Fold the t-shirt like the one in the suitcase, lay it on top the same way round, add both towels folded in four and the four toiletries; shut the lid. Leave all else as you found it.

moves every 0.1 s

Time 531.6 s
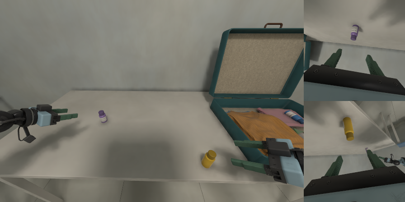C536 R572587294436558551438500421075e648551200 L399585343537552577410500544075e357551226 E500534

R504510499501498502497 L509520512501502499497
R503512500 L510522512
R502513501501499501500 L509522513501501500500
R501514501501499501500 L509522514502501500500
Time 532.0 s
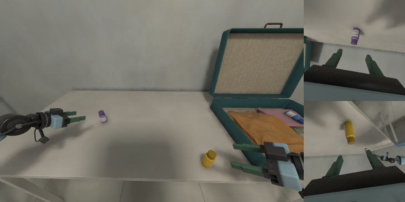C536 R573593294434556550440500420072e648551199 L403595349539550577411500546072e359554233 E500534

R501515501501499501500 L509521514501501499500
R501516502501498502500 L509520514501501499500
R501517502501498502497 L509520514501501499500
R501517502 L509520515501501500500
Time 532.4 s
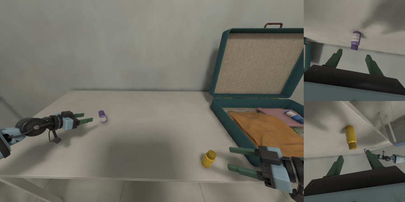C536 R573599294432554549441500419069e648551201 L406602354541549577412500547072e362559240 E500534

R500517502501499501500 L509519515501501500500
R497519503 L509518516
R494521505501500502500 L509519516
R491522507501500502500 L509519517
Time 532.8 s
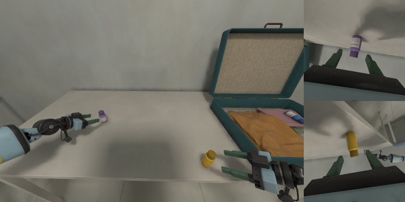C536 R572608296430551550442499419069e648552206 L411612362542548577412500548072e366564247 E500534

R489522508502500502500 L509519517
R488521508 L510517518
R488519509 L510516519
R486517511 L510515520
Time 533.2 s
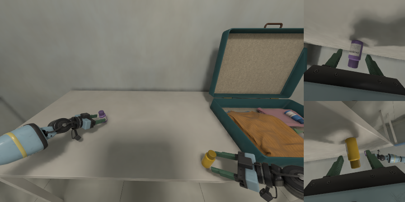C536 R566617300429550550442500419069e648552218 L415619370542548577412500548072e372571255 E500534

R484516512 L510514519
R486512510 L509511516
R490508507 L506507512
R495504504 L503503506
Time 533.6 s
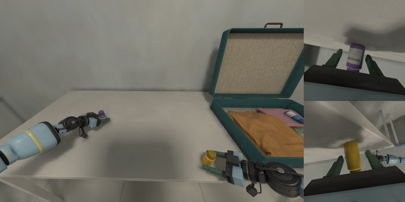C536 R561622303429550550442500418069e646553228 L418623376542548577412500548072e379575261 E500534

hold
hold
hold
hold
R500500500500500501494 L500500500500500500494
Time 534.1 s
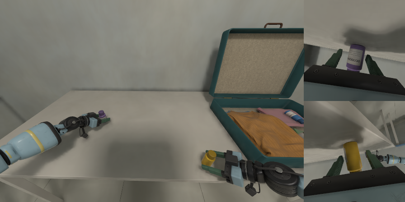C536 R561622304429550550442500419067e646554229 L419623376542548577412500548071e379576261 E500534

hold
R500500500500500500494 L500500500500500500494
hold
R500500500500500500494 L500500500500500500494
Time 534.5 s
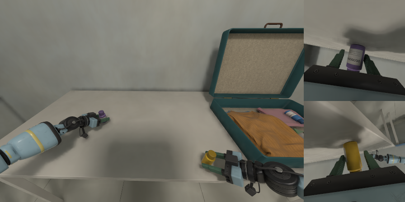C536 R561622304429550550442500419051e646554229 L418623376542548577412500548054e379576261 E500534

hold
R500500500500500500494 L500500500500500500494
hold
R500500500500500500494 L500500500500500500494
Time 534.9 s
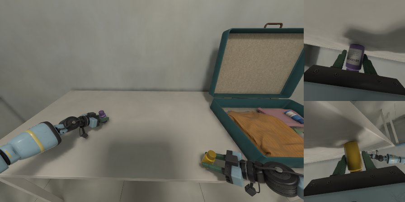C536 R561622304429550550442500419040e646554229 L418623376542548577412500548042e379576261 E500534

L500500500
R500500500500500500494 L500500500500500500494
hold
hold
hold
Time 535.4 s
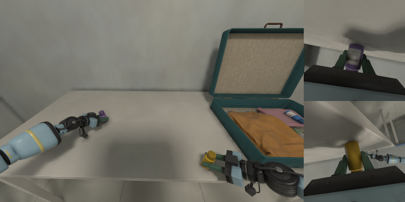C536 R561622304429550550442500419039e646554229 L418623376542548577412500548041e379576261 E500534

R499494500 L499495500
R499489500499500499500 L499489500
R499485501 L498485499e494486500
R499485501500500499500 L499486499
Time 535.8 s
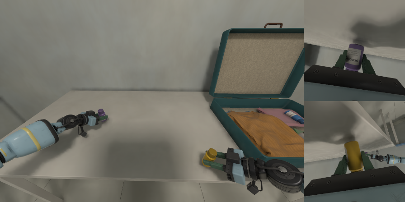C536 R561617304430551550442500419039e646550229 L418619376542548577412500548041e378573261 E500534

R499487500499500498500 L499486499
R499487500 L499487498
R499486501499501498500 L499486498500500499500
R500486501 L499486499
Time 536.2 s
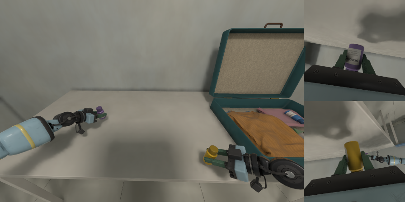C536 R560612304430552549442500418039e646546229 L418614375542548577412500548041e376569260 E500534

R500485501e501503491 L500486499
R499486501499501499500e502503491 L500487498
R497485501496503500500e500502496 L500484497496499498500
R496482503492506501500e500499500 L501482494492497495500
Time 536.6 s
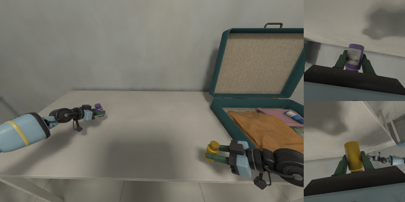C536 R559606304432554549441498420039e647547226 L417608375542549576412502547041e374565260 E500534

R495483504488508503500e498497504 L504481491490494494500
R494484504487509504500e498496507 L507484488488494493500
R494487504487510504500e497496508 L510485487487494493500
R493488505487510504500e497495512 L513488485486493493500
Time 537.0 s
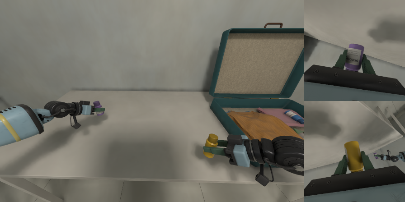C536 R557599306435560547431481430039e646545228 L420600370541557571409519538041e372557259 E500534

R492489505486510504500e496495514 L516487484487493492500
R492490505487510504500e497496515 L518489483487493492500
R492491505487510504500e496496515 L519490482487494492500
R492491505487510504500e495493517 L520490482487494492500
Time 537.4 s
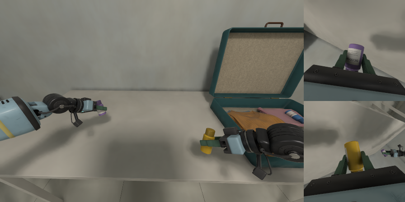C536 R554594308439566544424464446039e645542234 L428595362542565563409536523041e371552258 E500534

R492492505487510504500e494492516 L520491482487494493500
R492493504487509504500 L520492483487494493500
R492494504487509504500 L518493484487493492500
R493492504487510504500 L516492486487493492500
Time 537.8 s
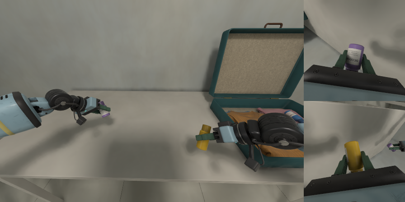C536 R550592310441571538419450468039e642540241 L437592355544572553414550504041e372549260 E500534

R493492503487510503500 L514492487488493494500
R493492503487511503500 L513492487489493495500
R494493503488512503500 L512493488490492495500
R494493502488511503500 L511493489490491495500
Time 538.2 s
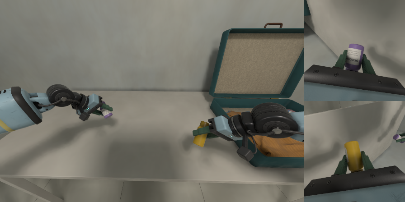C536 R547589312444575533419442493039e639537246 L443589349545577546419557485041e373547261 E500534

R494492502488511503500 L511493489489491496500
R494492503488511503500 L511493489489492496500
R494493502488511503500 L511493489489492496500
R494494502488512503500 L511493489490492496500
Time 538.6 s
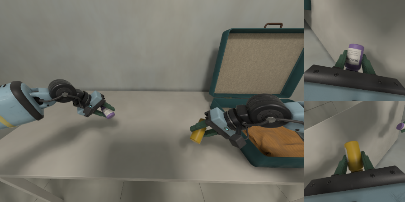C536 R544586313445579528422440517039e637533251 L447586345544581539426557466041e374544263 E500534

R494494502488512503500e493490509 L511494489490491496500e503492503
R494494502488511503500e493489508 L510495490489491496500e504492504
R495494502488511503500 L510494491489492496500e504494504
R495495501488511503500 L510495490489492496500e504496504
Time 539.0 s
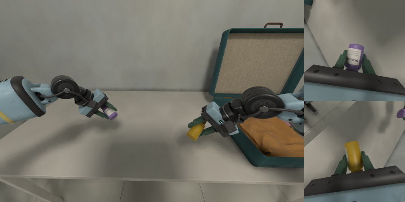C536 R542583313447581523430442541039e633529254 L452583340545583532435555448041e376542264 E500534

R494494502488511503500 L510494491490491495500e504496504
R494496501488511503500 L510497491490491496500e504497504
R494496501488512503500 L510497492490491496500e504497504
R494496501489512502500 L510496492490491496500
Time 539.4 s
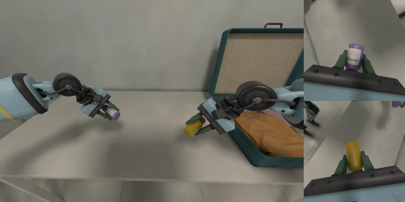C536 R539582314447583517441449562039e631527257 L456582337547585525446550432041e378540266 E500534

R495498501489512501500 L509498492489490497500
R495497501489512501500 L509497493489490498500
R495498501489512501500 L509498493489490499500
R495498501489513501500 L508498493489489499500
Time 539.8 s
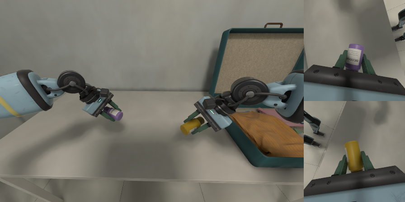C536 R537581315448585513455460580039e627524260 L460581333546587518460539417041e380538268 E500534

R495498501488513501500 L508498493489489498500
R495497500488512500500 L509498493489489498500
R495498501489512500500 L509498494489489499500
R495498501489513501500 L508498494489489499500
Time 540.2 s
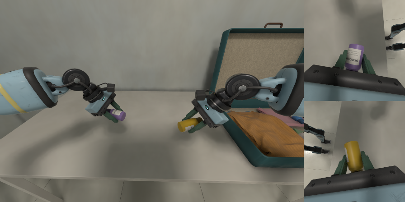C536 R535580315450586508471475592039e624522263 L464580331546588511475525406041e383537271 E500534

R495498500489513501500 L508498494489489498500
R495498500489512500500 L508498494489489498500
R495499501489512500500 L508499494489489499500
R495499501489512501500 L508499494489490499500
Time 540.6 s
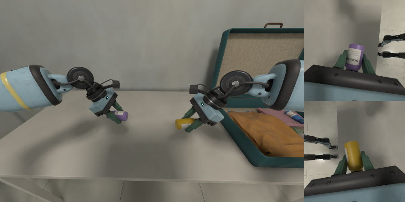C536 R533579315451587503487489599039e621520266 L467580328546588505490511401041e386536273 E500534

R496499500491511501500 L507499496491491498500
R497499500493508500500 L505499497493493499500
R498499500496504500500
L501500500499499500500
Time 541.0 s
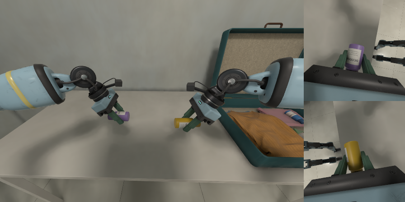C536 R532579315450587499499500600039e619519267 L469579327548588501500501400041e387535274 E500534

L500500500
hold
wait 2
B500498500
B501496500
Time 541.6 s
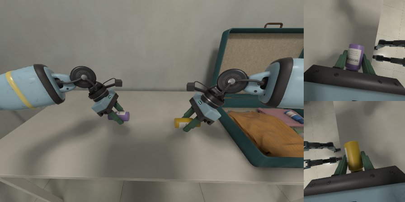C536 R532579315450587500499500600039e619519267 L469579327548588501500501400041e387536274 E500534

B502494500
B502492500
B502490500
B502489500
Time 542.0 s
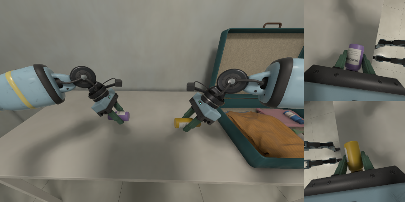C536 R532579315450587500499500600039e619519267 L469579327548588501500501400041e387535274 E500534

B503487500
B504486500
B504484500
B504482500
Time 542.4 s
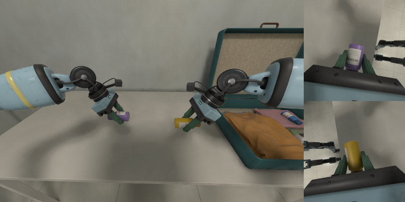C536 R532579315450587500499500600039e619519267 L469579327548588501500501400041e387535274 E500534

B504480500
B505479499
R501500500 B506477499
B506476500
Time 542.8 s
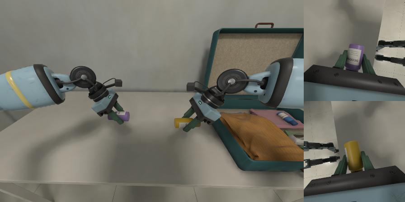C536 R532579315450587500499500600039e619519267 L469579327548588501500501400041e387536274 E500534

B506474500
B506473500
B506472500
B507470500
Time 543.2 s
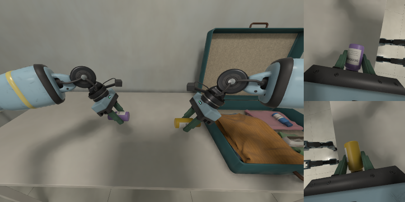C536 R532579315450587500499500600039e620519268 L469579327548588501500501400041e388536274 E500534

B508469500
B508468500
B508467499
B508465499
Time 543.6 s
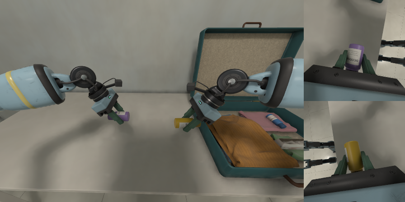C536 R532579315450587500499500600039e619519267 L469579327548588501500501400041e387535274 E500534

B508464500
B508464500
B508463500
B509462500
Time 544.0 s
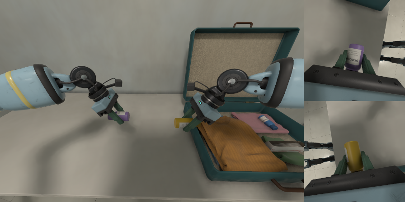C536 R532579315450587500499500600039e621519268 L469579327548588501500501400041e389536274 E500534

B509462500
B509461499
B509460499
B510460500
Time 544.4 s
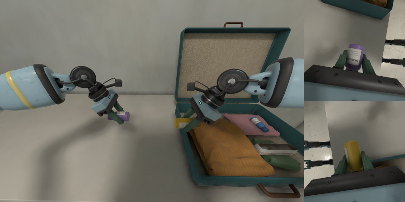C536 R532579315450587500499500600039e619519267 L469579327548588501500501400041e387536274 E500534

B510460500
B510459500
B509458500
B509458500
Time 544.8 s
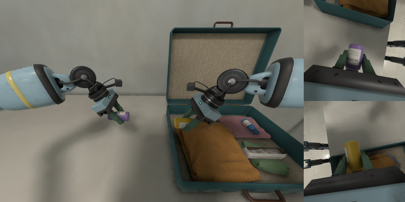C536 R532579315450587500499500600039e621519268 L469579327548588501500501400041e389535274 E500534

B510459499
B510459499
B510459500
B510459500
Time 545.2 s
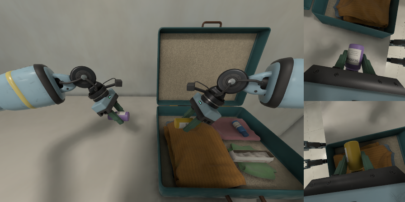C536 R532579315450587500499500600039e619519267 L469579327548588501500501400041e387535274 E500534

B509459500
B509459499
B509460499
B510460500
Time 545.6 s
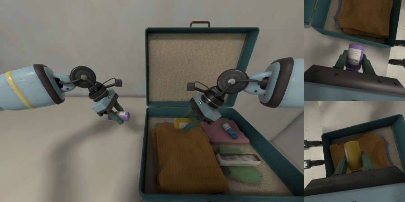C536 R532579315450587500499500600039e619519267 L469579327548588501500501400041e387536274 E500534

B509461500
B509462500
B509462500
B509463500
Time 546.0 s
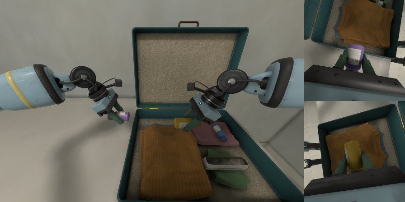C536 R532579315450587500499500600039e621519268 L469579327548588501500501400041e389535274 E500534

B508464499
B508465499
B508465500
B508467500
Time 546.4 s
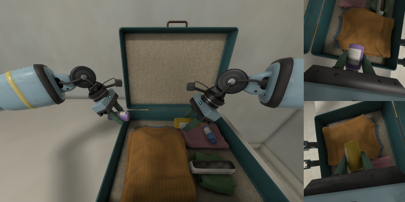C536 R532579315450587500499500600039e621519268 L469579327548588501500501400041e389535274 E500534

B508468500
B507469500
B507470500
B507472500
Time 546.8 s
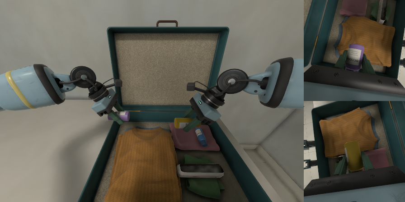C536 R532579315450587500499500600039e619519267 L469579327548588501500501400041e387536274 E500534

B506473499
B506474499
B506476500
B505478500
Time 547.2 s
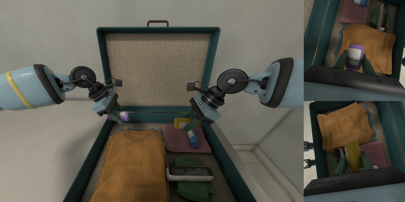C536 R532579315450587500499500600039e619519267 L469579327548588501500501400041e387536274 E500534

B505479500
B504480500
B504482500
B504484500
